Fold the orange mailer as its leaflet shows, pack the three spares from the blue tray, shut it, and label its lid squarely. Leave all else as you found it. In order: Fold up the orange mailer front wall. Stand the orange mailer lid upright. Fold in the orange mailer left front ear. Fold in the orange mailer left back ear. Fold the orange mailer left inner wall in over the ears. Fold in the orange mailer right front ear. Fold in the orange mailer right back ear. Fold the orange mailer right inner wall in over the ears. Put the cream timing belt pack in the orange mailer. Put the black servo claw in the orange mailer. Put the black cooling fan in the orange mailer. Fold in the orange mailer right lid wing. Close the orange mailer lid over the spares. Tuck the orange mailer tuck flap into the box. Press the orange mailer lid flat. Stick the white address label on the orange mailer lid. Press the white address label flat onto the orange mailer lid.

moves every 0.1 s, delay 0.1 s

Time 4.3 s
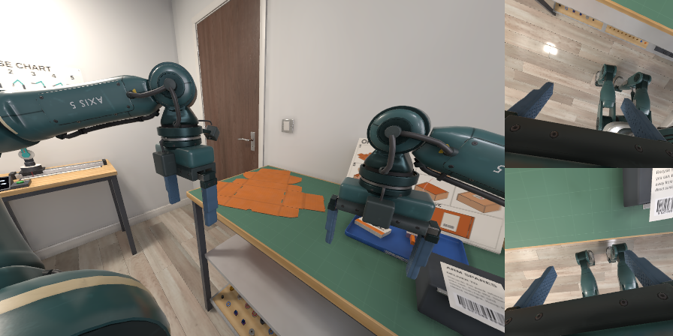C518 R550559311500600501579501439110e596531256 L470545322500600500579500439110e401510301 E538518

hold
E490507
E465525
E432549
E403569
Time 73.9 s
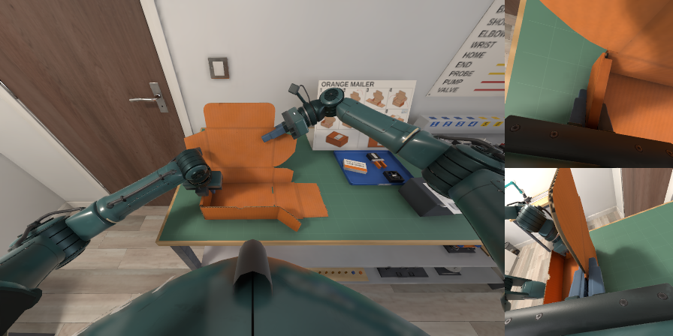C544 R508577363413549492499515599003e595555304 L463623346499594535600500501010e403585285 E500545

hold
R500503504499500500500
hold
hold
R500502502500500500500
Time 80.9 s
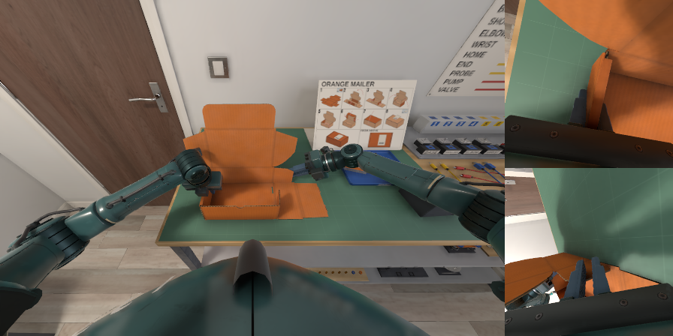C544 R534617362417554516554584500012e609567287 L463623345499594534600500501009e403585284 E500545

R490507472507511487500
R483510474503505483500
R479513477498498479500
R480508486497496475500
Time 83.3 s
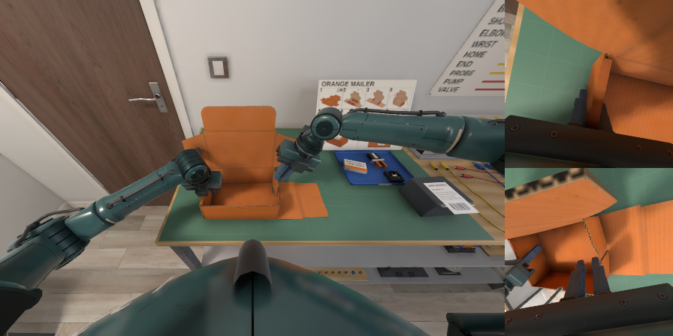C544 R521599341461592508592539501012e606538298 L463623345499594534600500501009e403585284 E500545

R553495506497499509500e531504468
R554496506496499509500
R554495507496498509500
R549496506497498509500
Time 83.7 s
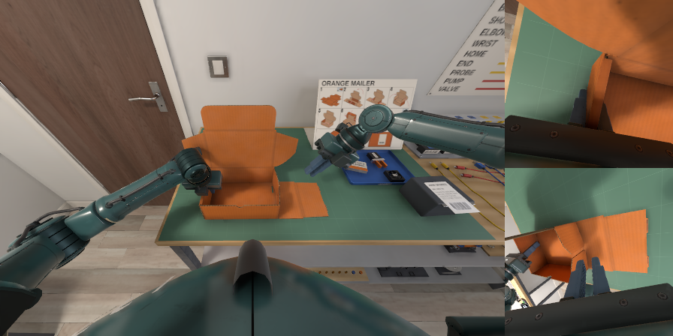C544 R548595343447584502584553501012e620540283 L462622345499594534600500501009e403585284 E500545

R541497505498499507500
R528498504499499504500
R512499503499499502500
R502501502
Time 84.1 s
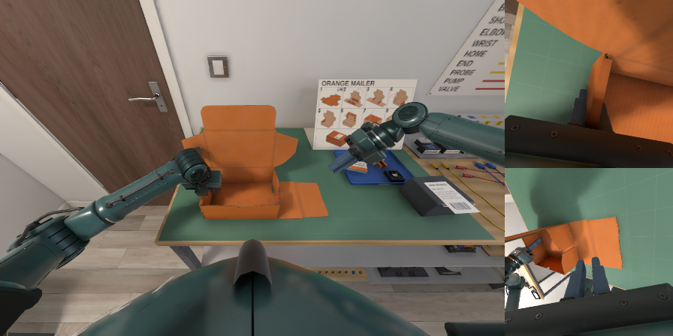C544 R563594345439579499579561501012e624543276 L462622345499594534600500501009e402585284 E500545

hold
hold
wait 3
R499502502
hold
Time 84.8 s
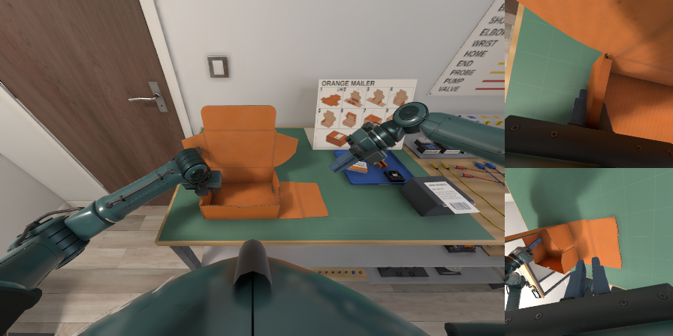C544 R563594345439579499579561501012e624543276 L462622345499594534600500501009e403585284 E500545

hold
hold
R511511501500500501488 L500508501
R520523501500501503500 L499504501
R518535501500501504500e501510496 L499503501499500495500
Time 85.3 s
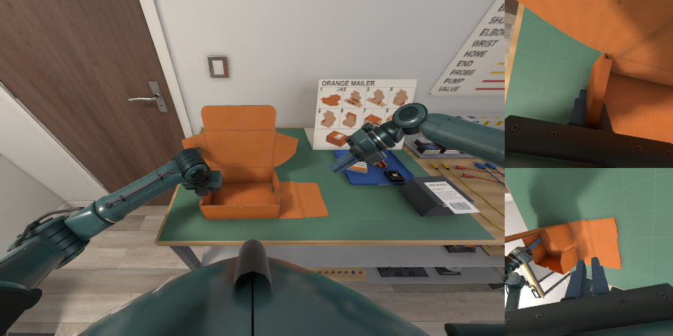C544 R564594345438579499579562501010e625544276 L463622345499594534600500501009e403585284 E500545

R510543501500500503500e497511502 L499502501500500491500
R503542500500500502500 L498502500500500489500
R498536500500500502500 L499502500500500489500
R492525500500500502500 L499502500500500493500
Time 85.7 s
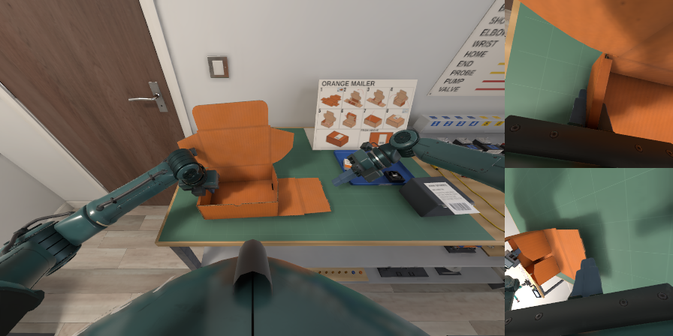C545 R570611345435576499576565501000e624550275 L462622345508594534600491501009e399585280 E500545

R485515500500500502500
R477507500500500503500
R471502500500500505500
R473497499500500508500 L501503500499500503500
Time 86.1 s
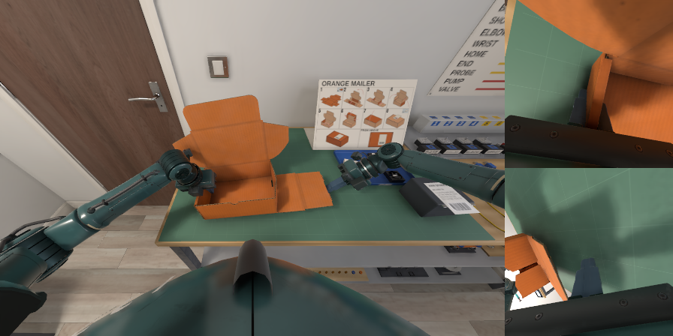C545 R565620345432573499573568501000e621554278 L462622345515593534599483501009e397585278 E500545

R479493500500501510500 L501503499499500506500
R480491500500500512500 L501503499499500507500
R479490500500500512500 L501503499499500507500
R480488500499500511500e497504502 L501503499499500508500
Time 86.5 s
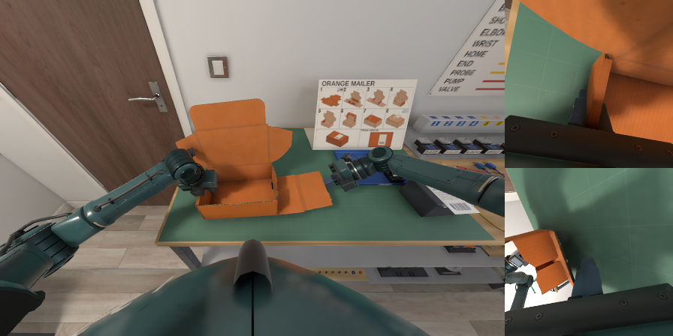C545 R554619345423564499564577500000e620558279 L462622345510593534599489501009e399585280 E500545

R480485500500500510500 L502503499499500507500
R480483500500500509500 L501505499499500505500
R480481500500500507500 L501508499
R480482500e499501501 L501510499
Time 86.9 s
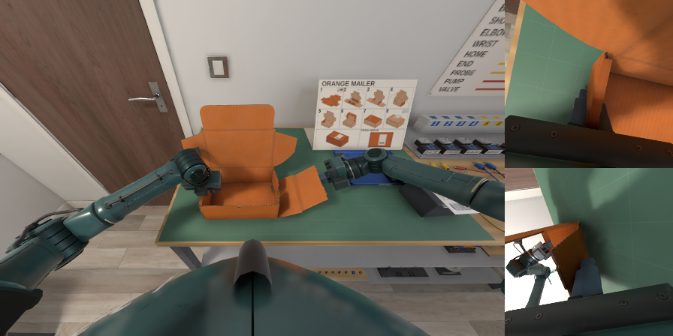C545 R546613345414550499550586500000e619559279 L462623345500594534600499502009e403585283 E500545

R479484500500500498500e498499504 L501512499
R479488500500500492500
R479490501500500488500 L501513499
R479492501500500485500
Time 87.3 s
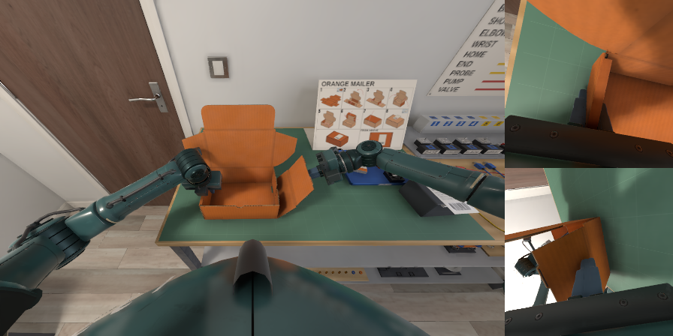C544 R536604345414551499551586501000e618558281 L462623345499594534600500502009e403585284 E500545

R479494501499500482500
R479495501499499480500
R482497501500499481500
R489499501500500488500
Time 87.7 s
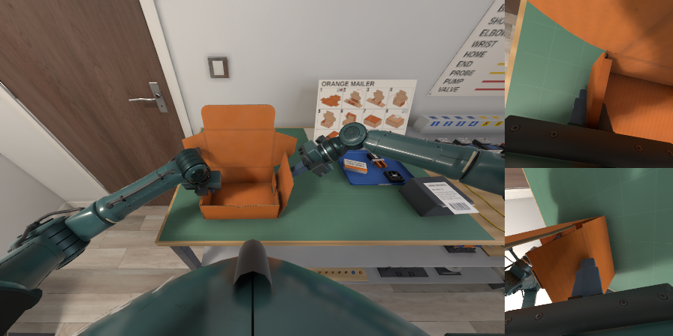C544 R526601344431572498572569501000e613549290 L462623345499594534600500502009e403585284 E500545

hold
hold
hold
R496498502500500496540e494492506
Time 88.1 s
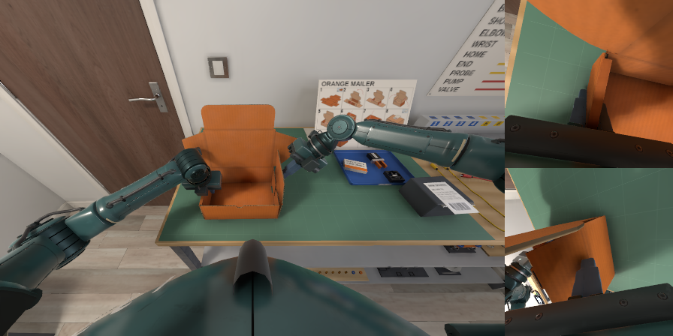C544 R524600344439579499579561501000e610546293 L462623345499594534600500502009e403585284 E500545

R492496503500500492540e489486511
R490496503500500489540e485482514
R491497503500500488540e483484514
R489499502503501489539
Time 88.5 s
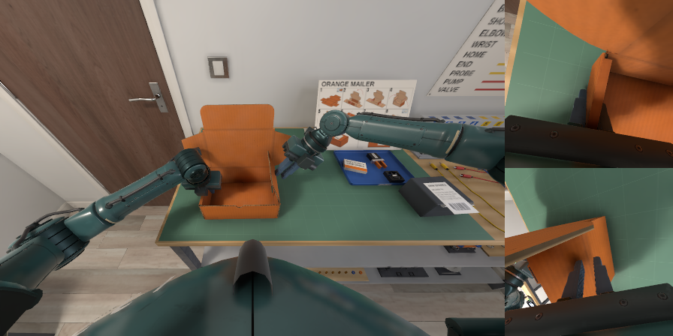C544 R522599345448585499585552500021e606541297 L462623345500594534600499501009e402585283 E500545

R489504501505502490500
R489508501506502491500
R490510502507502492500
R492514503508503492500
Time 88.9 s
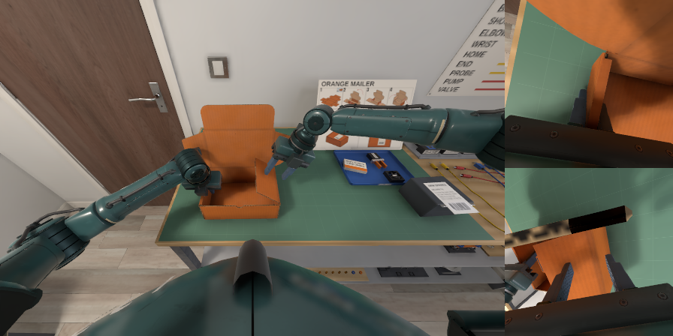C544 R518600345462592506593538501057e600535301 L462623345499594534600500502009e403585284 E500545

R495518503509503491500
R497520504509503491500
R499520504509502492500
R501519505509502492500
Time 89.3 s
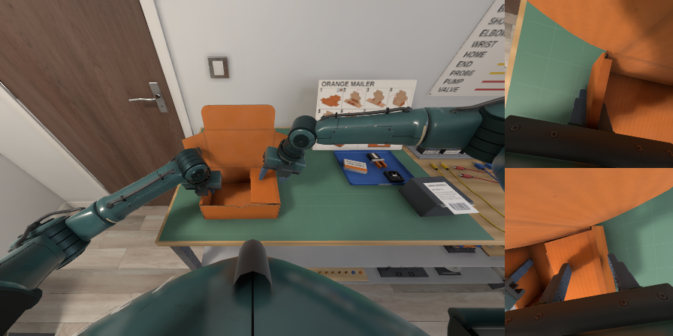C544 R515606346473595518596527501060e594534305 L462623345499594534600500502009e403585284 E500545

R503520504508502492500e488500506
R505520503506501489500e482499508
R507520503504500486500
R506520503502500488500
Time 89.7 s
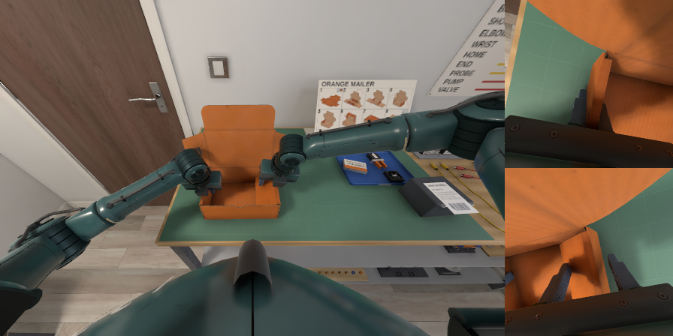C544 R516615347488594532599512501060e588534308 L462623345499594534600500502009e403585284 E500545

R505518502500500493500
R503512501
R501504501500500499500
R500501501500500499500
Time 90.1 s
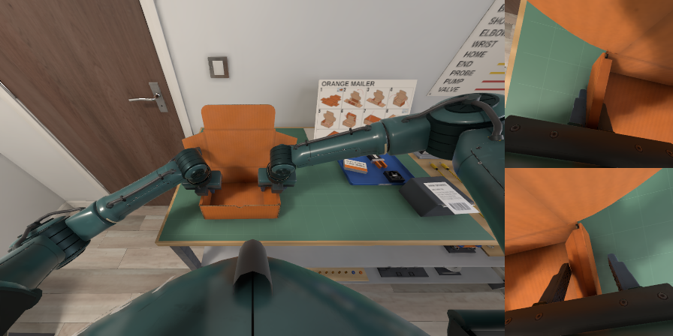C544 R518621347499594534600501501060e583536310 L462623345499594534600500502009e403585284 E500545

R500501501
R500501501500500500460
R501502501500500500460
R502503501499500499460
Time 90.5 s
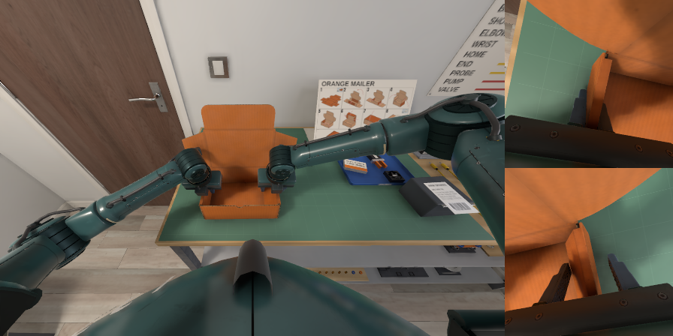C544 R518621347499594534600500501058e583536310 L462623345499594534600500502009e403585284 E500545

R503503502499500499460
R505503502500500499460
R509503502500501499500
R509504502
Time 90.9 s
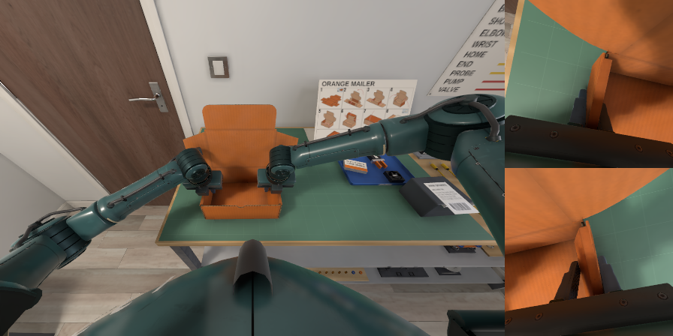C544 R518621347498594534600501502028e583536310 L463623345500594534600500501009e403585284 E500545

R506505502
hold
hold
hold
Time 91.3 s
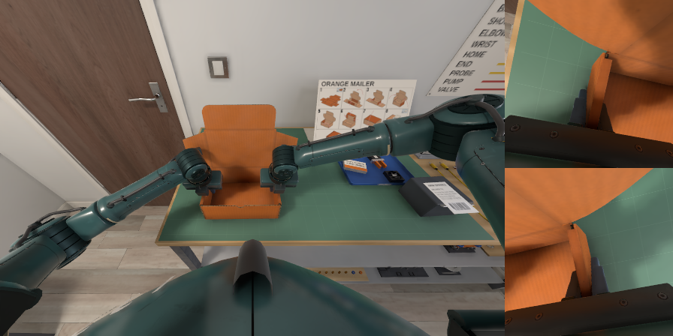C544 R520621348499594534600500501009e584536309 L463623345500594534600500502009e403585284 E500545

R501507501
R501510501
R501514501
R501518501
R501520501
R501521501
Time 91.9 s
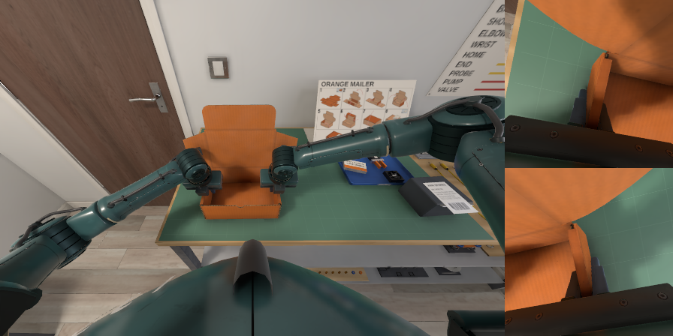C544 R520622348499594535600500501009e584537310 L463623346500594534600500502009e403585284 E500545

hold
R501519501
hold
hold
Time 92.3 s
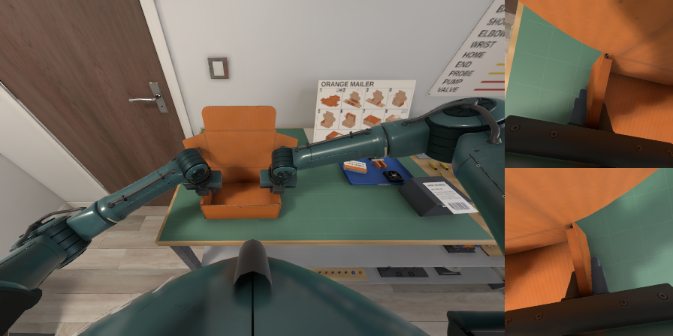C544 R520623348500594535600500501009e584537310 L463623346500594534600500502009e403585285 E500545

hold
R502504501499500500540e500497500 L499509500e498503496
R503487502499499500540e504487498 L500506500500499500500e500500499
R502465503500499500540e509477495 L499504500
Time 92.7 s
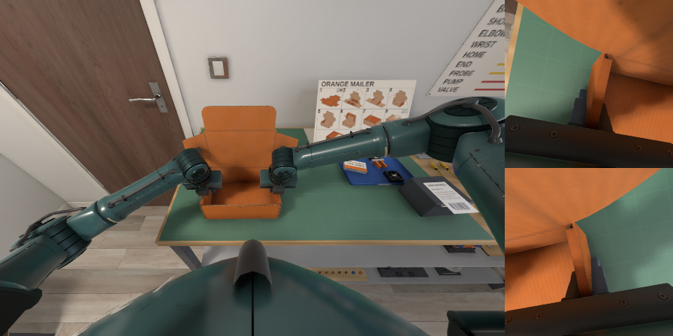C544 R520622347500594534600500501012e584536309 L463622345500594534600500501009e403585284 E500545

R501449502500500500540e510471493 L499503501
R507453501499501500540e513474491
R515463501499501500540e516480489
R529472501497501500540e526486484
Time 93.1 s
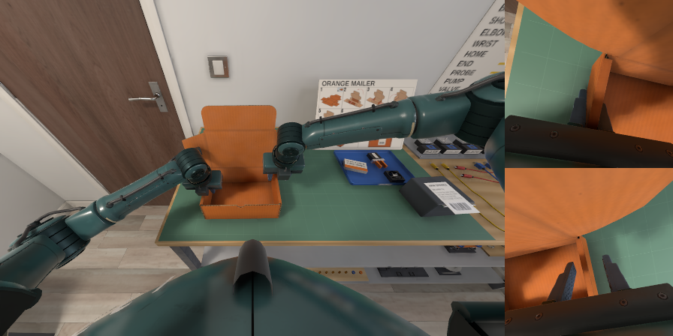C545 R521606348500594534600500501044e589526306 L463622345500594534600500502009e403585284 E500545

R541478502495501500540e533491479 L500501500
R548479503495501500540e536493475 L500495500
R551480503494502500535e534496474 L499488500
R553480506493502500500e528497476 L496486499500501500500
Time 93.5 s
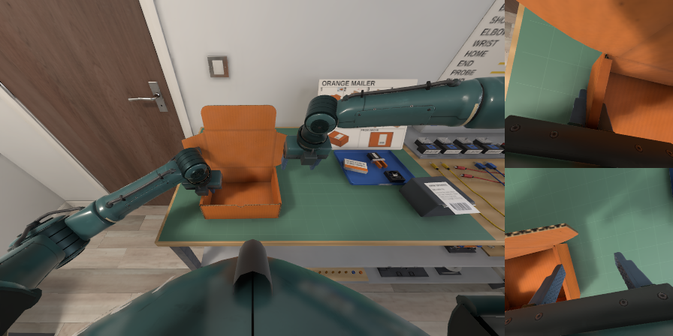C545 R539593348500596528600500500084e602521297 L463622345499594534600500502009e403585284 E500545

R553482511492502500500 L494488498500502500500
R551485517490503500500 L495493498
R550487521488504500500
R549489524487504500500
